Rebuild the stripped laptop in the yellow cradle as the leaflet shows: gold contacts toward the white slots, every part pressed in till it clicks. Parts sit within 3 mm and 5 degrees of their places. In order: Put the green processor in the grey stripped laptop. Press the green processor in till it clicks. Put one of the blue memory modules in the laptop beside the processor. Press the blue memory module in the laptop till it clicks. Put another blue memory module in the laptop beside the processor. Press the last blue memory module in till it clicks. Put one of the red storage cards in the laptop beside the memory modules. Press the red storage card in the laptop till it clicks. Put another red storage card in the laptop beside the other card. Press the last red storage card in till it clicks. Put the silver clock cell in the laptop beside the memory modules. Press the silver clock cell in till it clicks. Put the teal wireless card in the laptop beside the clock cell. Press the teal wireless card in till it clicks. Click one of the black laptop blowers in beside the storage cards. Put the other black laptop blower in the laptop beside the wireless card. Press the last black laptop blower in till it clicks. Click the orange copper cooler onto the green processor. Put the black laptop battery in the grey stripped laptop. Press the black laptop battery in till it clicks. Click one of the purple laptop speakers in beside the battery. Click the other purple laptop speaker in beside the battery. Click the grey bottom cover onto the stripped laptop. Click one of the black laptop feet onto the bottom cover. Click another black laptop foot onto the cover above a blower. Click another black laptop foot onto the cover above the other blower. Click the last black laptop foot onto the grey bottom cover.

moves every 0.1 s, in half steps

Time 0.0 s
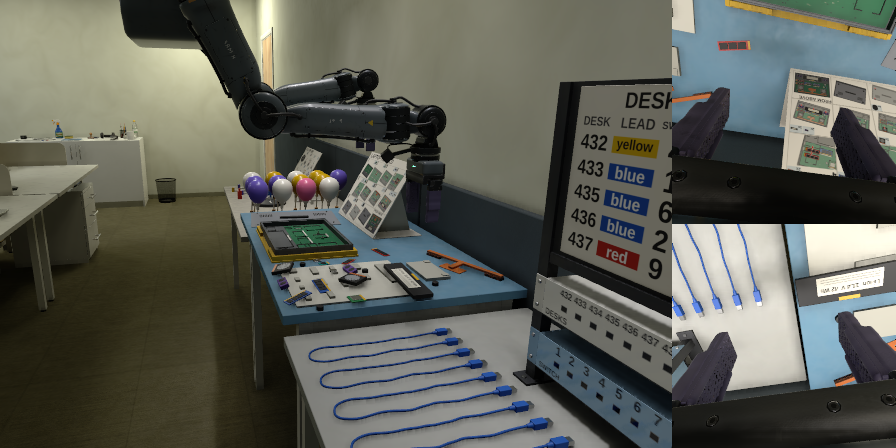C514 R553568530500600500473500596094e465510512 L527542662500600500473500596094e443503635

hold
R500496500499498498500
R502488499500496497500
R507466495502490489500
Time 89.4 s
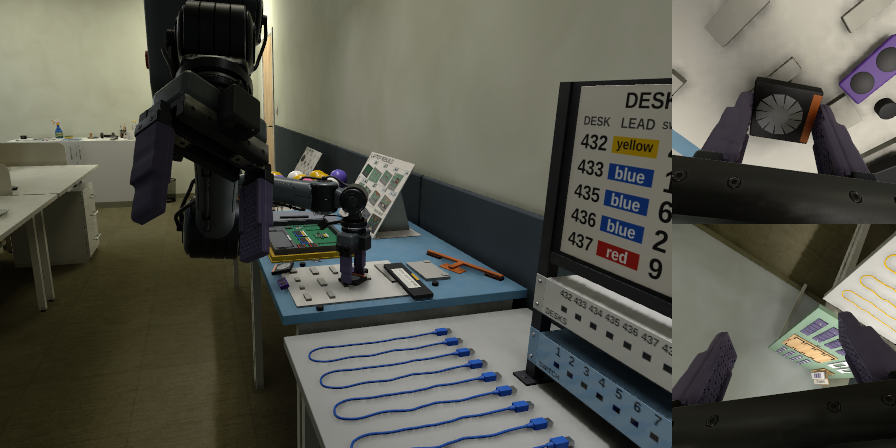C514 R477528344508574433561549562094e454552442 L515619561500600499556500583055e426554578

L496482518500504500500
L490462541500510500500
L483448566501518502500
L479454591501524502500
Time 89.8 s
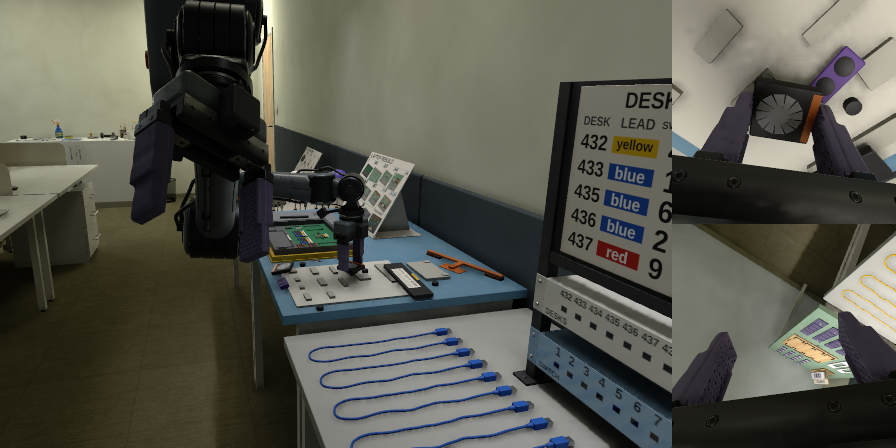C514 R477528344508574433561549562094e454552442 L513611570500600499562500578055e423554578

L477468605501528502500
L474484612501530502500
L474494615502530499500
L474500615502530499500
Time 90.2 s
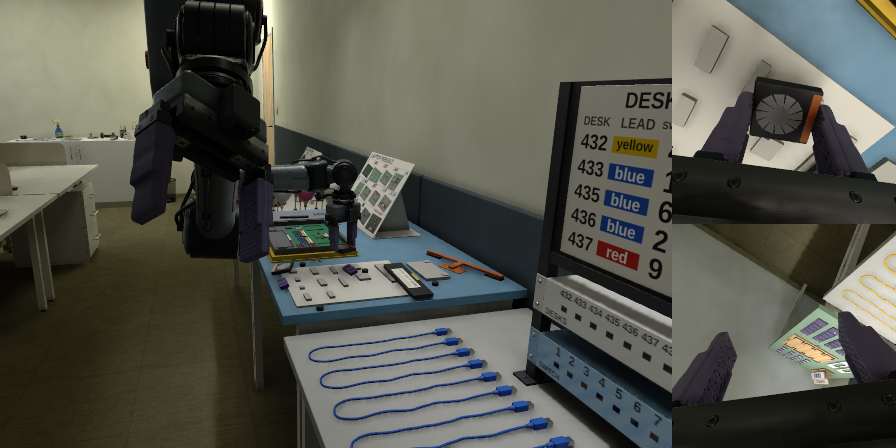C514 R477528344508574433561549562094e454552442 L509607591500600499576501564055e420554575

L474500612502530499500
L475500613501530502500
L474500612501530502500
L477500609502530499500
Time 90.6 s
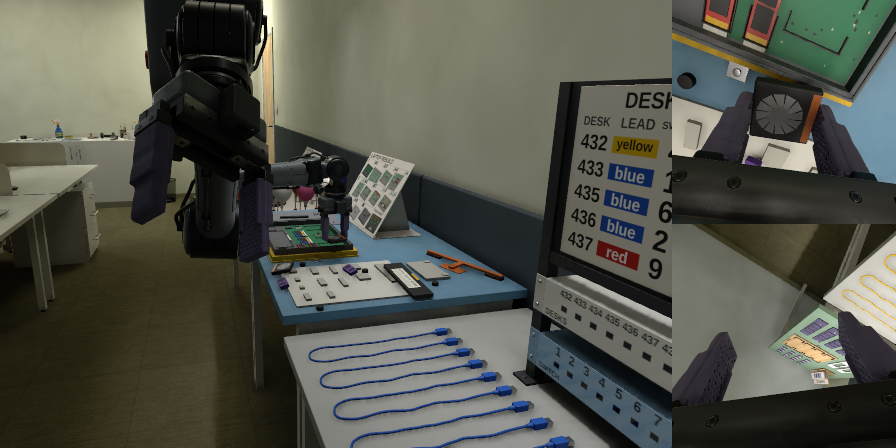C514 R477528344508574433561549562094e454552442 L502607619500600499591500542055e425554574

L478502600500526500500
L483512576500520500500
L490520551500514500500
L493520525
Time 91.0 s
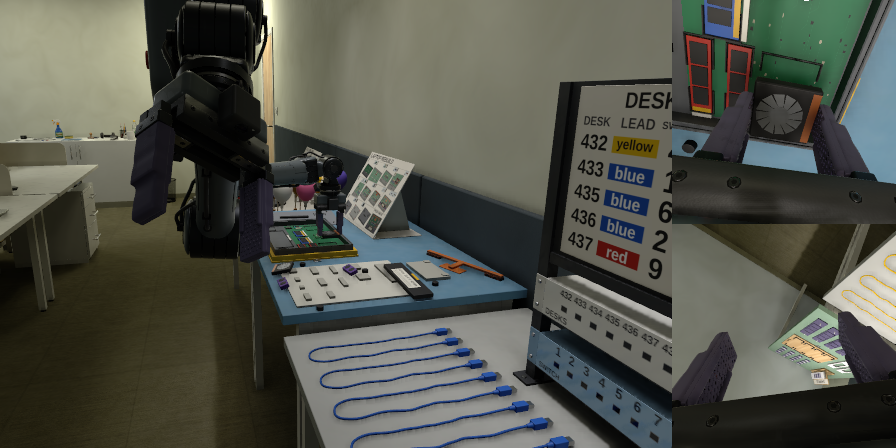C514 R477528344508574433561549562094e454552442 L498609636500600499596501527055e431554579

L499512508503502500500
L501506502
L500502500
hold
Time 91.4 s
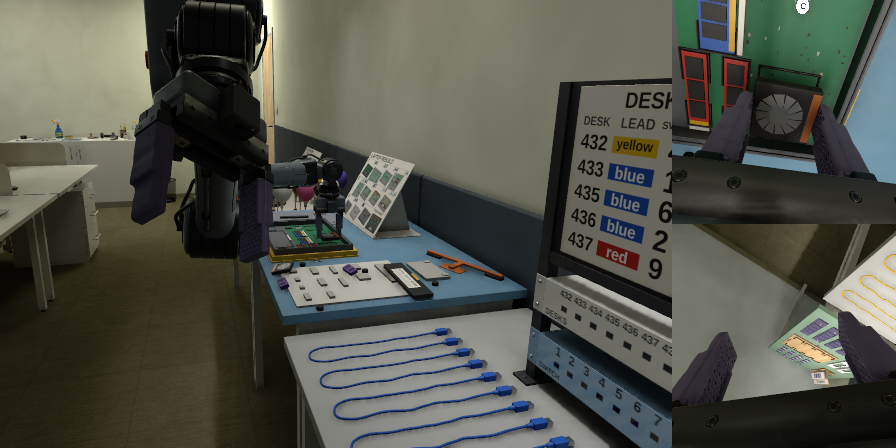C514 R477528344508574433561549562094e454552442 L498611637500600500596500526055e430554580

hold
L500502500
L501506502
L501512502
L501516502500498500500
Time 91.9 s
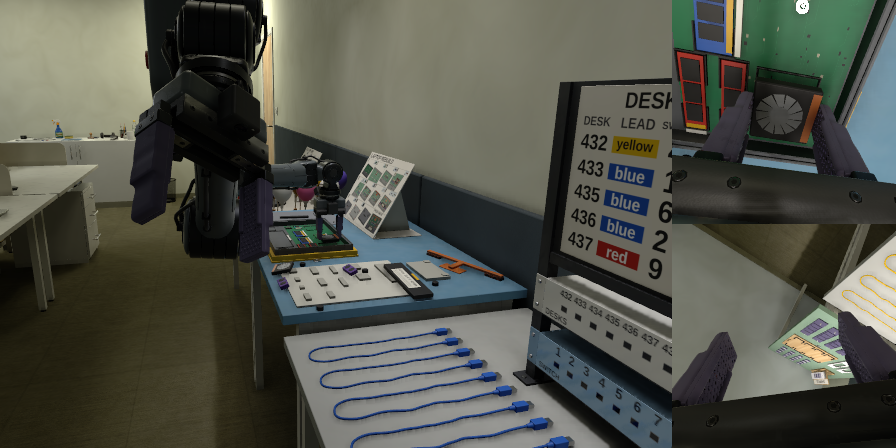C514 R477528344508574433561549562094e454552442 L498613638500600500596500527055e430554581

L500518500
L500518500
L500516500
L500512500
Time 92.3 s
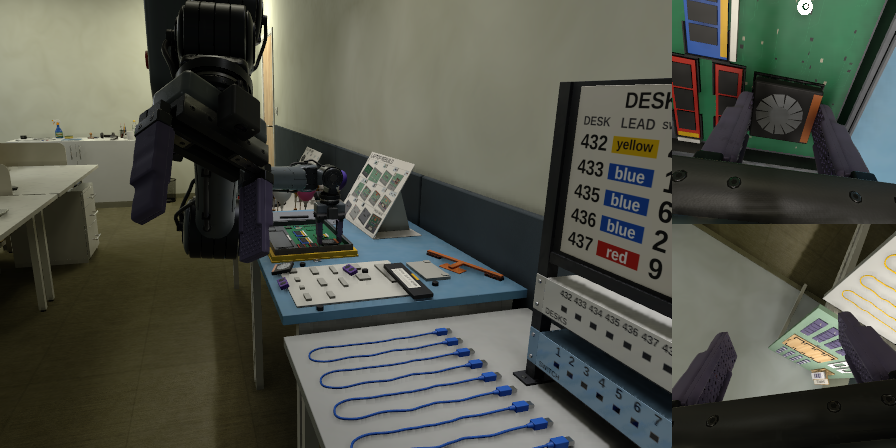C514 R477528344508574433561549562094e454552442 L498617638499600500596501527055e429554582

L500508500
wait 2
L500508500
L500514500
L500518500
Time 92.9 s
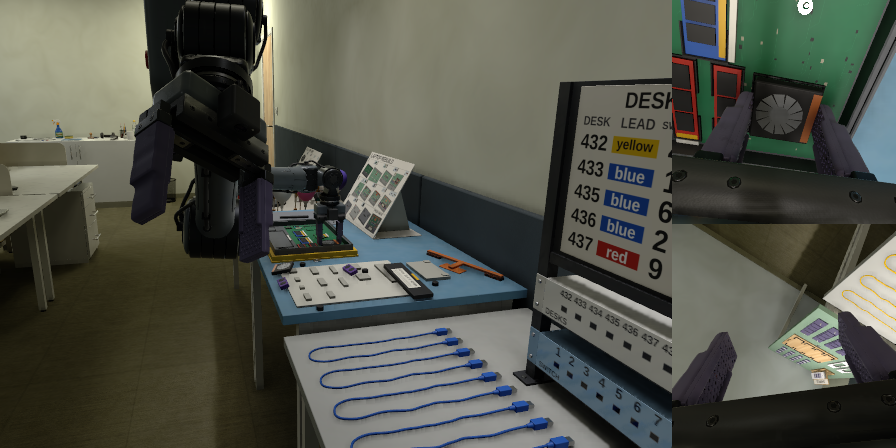C514 R477528344508574433561549562094e454552442 L498617638499600499596501527055e429554583

L500520500
hold
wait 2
L498508501
L498498501
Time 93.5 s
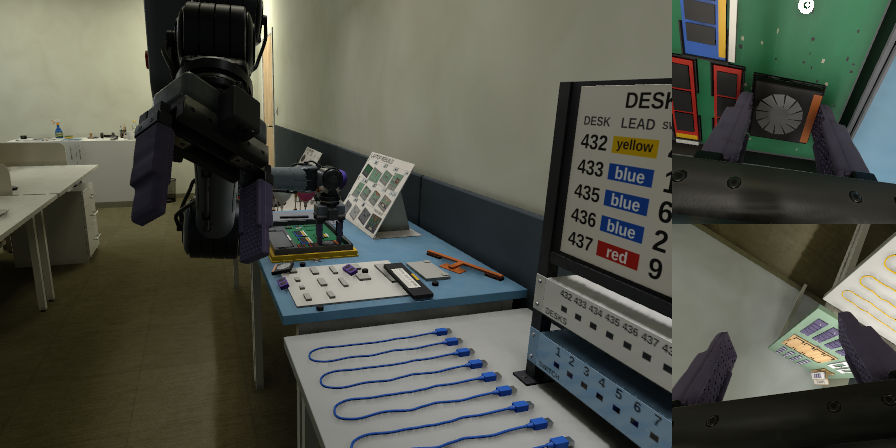C514 R477529344508574433561549562094e454552442 L498617638500600499596501527055e429554582

L498496501
hold
hold
hold
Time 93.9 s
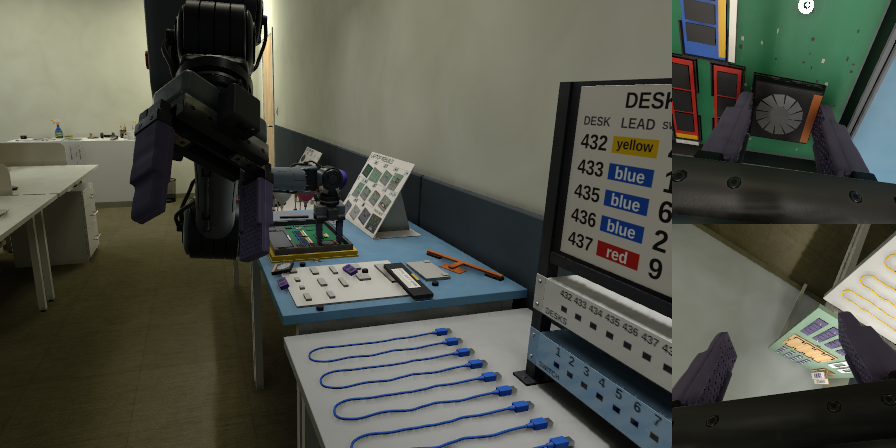C514 R477528344508574433561549562094e454552441 L498617637500600499596501527055e429554582

L501498502502500499510
L501500502502500499508
hold
hold
hold
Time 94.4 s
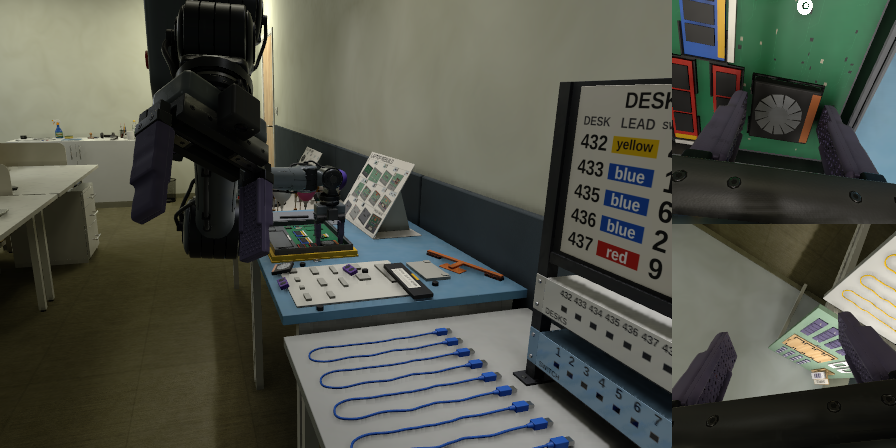C514 R477528344508574433561549562094e454552442 L499617638500600499596500527065e429554582

hold
hold
hold
hold
hold
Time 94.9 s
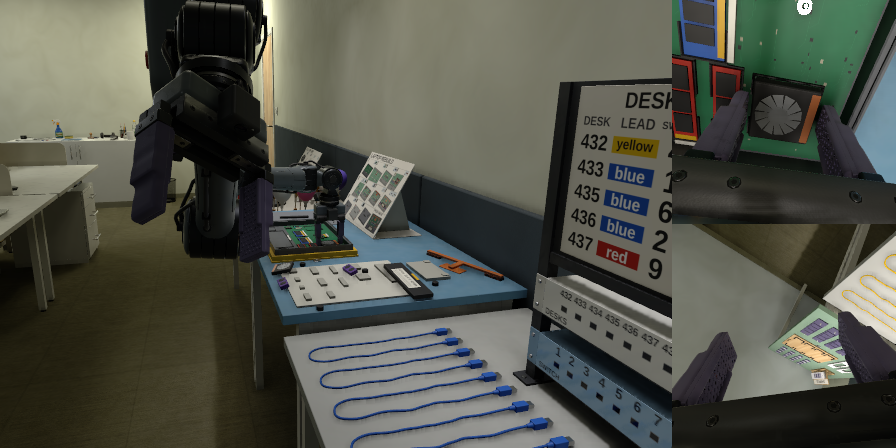C514 R477528344508574433561549562094e454552442 L498617638500600500596500527063e429554582

L500492500
L499480498500496500505
L495464489500484500500
L487456478500470500500
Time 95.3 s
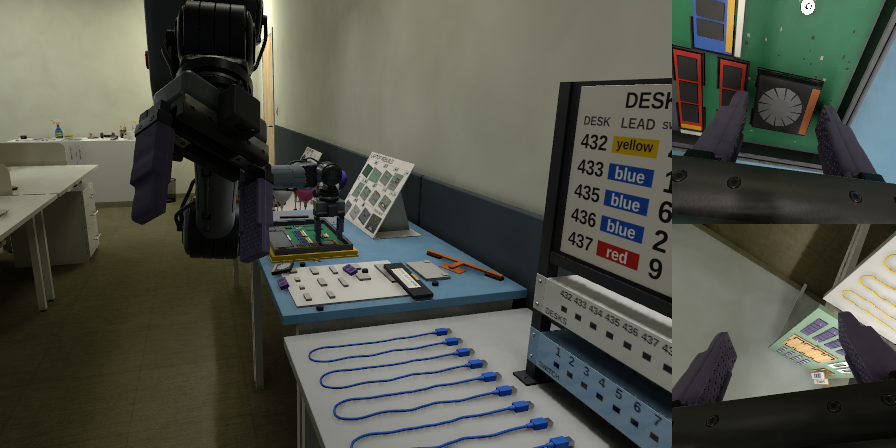C514 R477528344508574433561549562094e454552442 L498613637500600500595500532063e429554580

L476466463500448500500
L468482449500426500500
L464494440500414500500
L462500436498408501500
